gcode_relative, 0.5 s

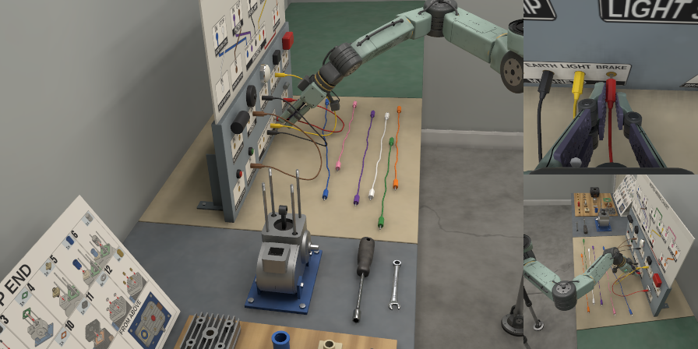R 857 -18 59, 69 1 -73, 2 -100 0, 12. Base. Camera 513 1501 812, 24 -82 -52, -97 -23 -8

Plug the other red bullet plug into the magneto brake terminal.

G91 G1 X9.4 Y-0.7 Z-1.9 A0.0 B0.0 C0.0 S0.0
